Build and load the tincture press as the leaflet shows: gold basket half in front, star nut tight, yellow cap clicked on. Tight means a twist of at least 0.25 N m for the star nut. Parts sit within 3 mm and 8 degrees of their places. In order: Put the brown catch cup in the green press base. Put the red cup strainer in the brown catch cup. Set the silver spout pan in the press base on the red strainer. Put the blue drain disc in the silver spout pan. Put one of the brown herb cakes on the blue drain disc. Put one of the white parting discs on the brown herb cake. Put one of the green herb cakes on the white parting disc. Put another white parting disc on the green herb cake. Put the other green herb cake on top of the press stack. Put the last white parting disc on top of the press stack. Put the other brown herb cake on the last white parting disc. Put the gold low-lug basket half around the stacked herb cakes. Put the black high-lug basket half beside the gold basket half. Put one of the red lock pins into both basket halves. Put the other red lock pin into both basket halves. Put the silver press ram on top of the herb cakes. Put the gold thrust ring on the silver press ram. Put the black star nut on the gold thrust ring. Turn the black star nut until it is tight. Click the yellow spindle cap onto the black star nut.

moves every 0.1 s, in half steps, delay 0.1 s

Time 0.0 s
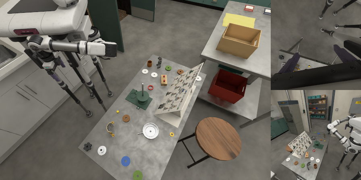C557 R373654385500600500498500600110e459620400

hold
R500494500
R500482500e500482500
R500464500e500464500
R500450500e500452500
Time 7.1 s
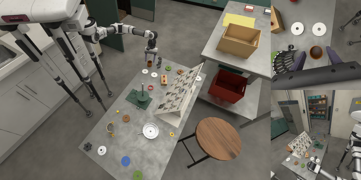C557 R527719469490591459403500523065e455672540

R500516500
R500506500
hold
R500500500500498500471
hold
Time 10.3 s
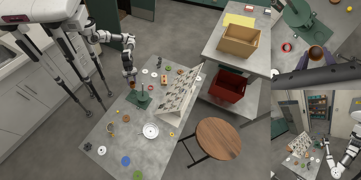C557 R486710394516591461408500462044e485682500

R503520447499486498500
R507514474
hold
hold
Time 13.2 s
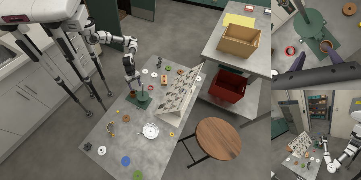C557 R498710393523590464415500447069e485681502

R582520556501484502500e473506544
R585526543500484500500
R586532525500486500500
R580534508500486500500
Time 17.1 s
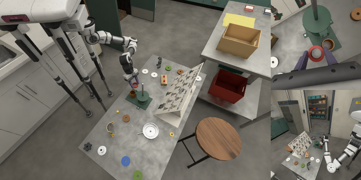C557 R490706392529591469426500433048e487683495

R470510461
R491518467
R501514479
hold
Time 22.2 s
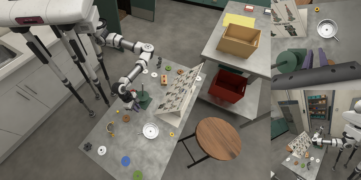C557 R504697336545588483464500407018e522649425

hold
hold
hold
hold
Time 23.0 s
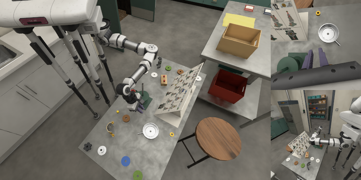C557 R506697335545588483464500407018e523649424

R518496449499488498500
R523512429499484498500
R528526415499484498500
R531534412499482498500
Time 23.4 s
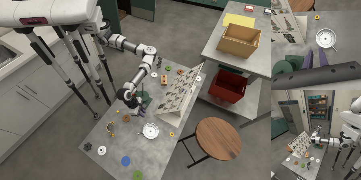C557 R510697323547587487473500404018e517648412

R531542412498482496500
R530548414498482496500
R526554421496482497500
R523556429496482497500
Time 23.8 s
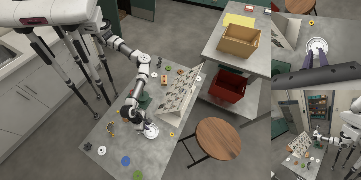C557 R516706306550587494486501401018e504651396

R517554447498486496500
R511546468498490496500
R506528486
hold
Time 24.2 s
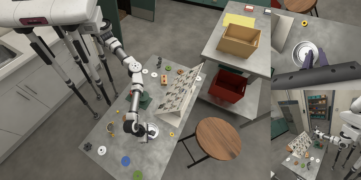C557 R520716297552586498495500400018e493655387

hold
hold
R498514501500504500500
R497528504500508500500
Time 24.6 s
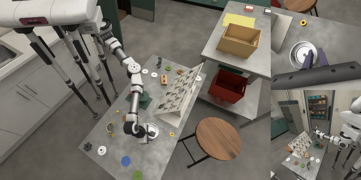C557 R520717296552585497495500400018e494655388

R497534504500508500500
R498530501500506500500
R499528498
R500524500
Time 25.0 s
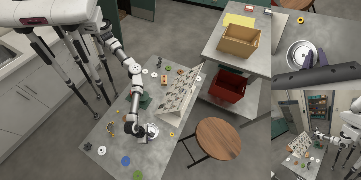C557 R519723297552585495490500401018e494658389

R500514500
hold
hold
R500500500500502500481
hold
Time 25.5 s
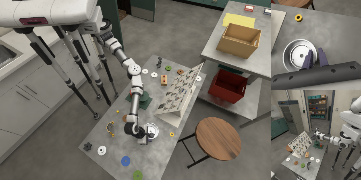C557 R519726297552585495490500401018e494659389

hold
hold
hold
hold
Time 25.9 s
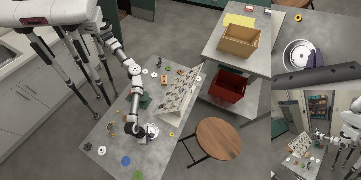C557 R519726297552585494489500401003e494659389

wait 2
R500480500
R500460500
R501432502
R497416508
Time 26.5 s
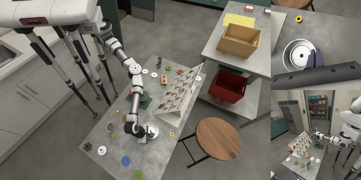C557 R519721297551586494489499401003e496656390

R496406515
R496402524
R494400534
R490400545
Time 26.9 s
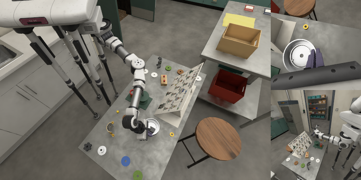C557 R519702300551586493489499401003e503647394

R489404554502508499500
R488408563504518498500
R487414571505524497500e550470562
R485418574504524498500e547452570
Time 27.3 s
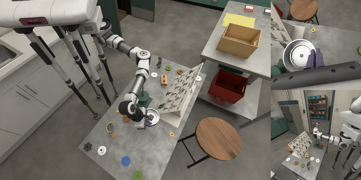C557 R516683311551585490481500402003e513639406

R483426579504524498500e544432577
R483430584505526497500e538418584
R483434588505526497500e533428586
R480442592504526500500e529452588
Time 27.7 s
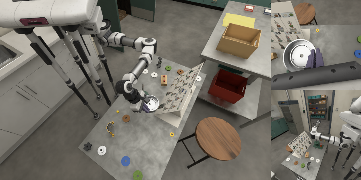C557 R513668328550585482464501407003e521625423

R479448595504526500500
R480450596504526498500e518456596
R479456599505524497500e511448601
R478464602505524497500e508460603
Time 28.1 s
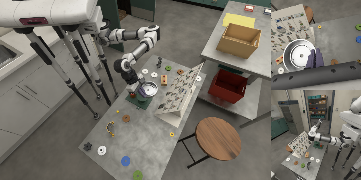C557 R509657347547585474447503415003e526616443

R478474602506526499500
R478484602504526500500
R480498592504522500500
R483512575504518498500
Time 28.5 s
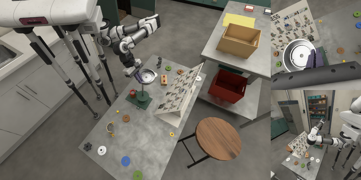C557 R505653368542585468433505426003e527616464

R489528550504516498500
R494534529503512501500
R497524512503506501500
R498506505502502499500
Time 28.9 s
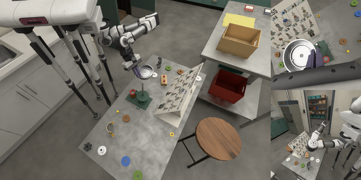C557 R503658377538586465426506433003e527621473

R498498501
hold
R498498496
R495498480500500500500
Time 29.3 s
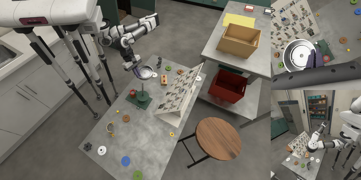C557 R502659377539586465426506433003e527621473

R490498461498500501500
R490500452496498502500
R491500453496498502500
R491500458497500504500
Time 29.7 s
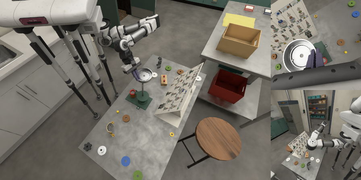C557 R501659369537586464426504432003e528620464

R489502463e503508461
R491508469498500501500e504514467
R495512476498498501500e502506477
R498516487
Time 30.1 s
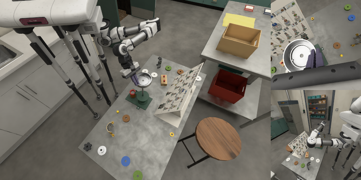C557 R499661362535586463426501432003e529622457

R498522496
R498524501
R498530501
R501546502
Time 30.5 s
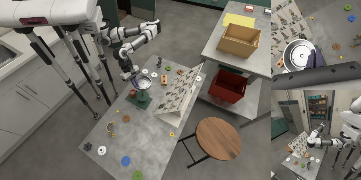C557 R499666361535586463427500432003e529624457

R501566502
R501578502
R500586500
R500588500
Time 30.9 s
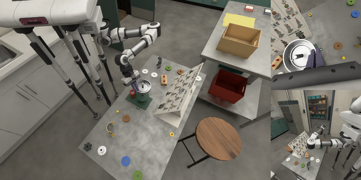C557 R499680361535586463427500432003e530632457

R500586500
R501578502
R501566502
R500546500
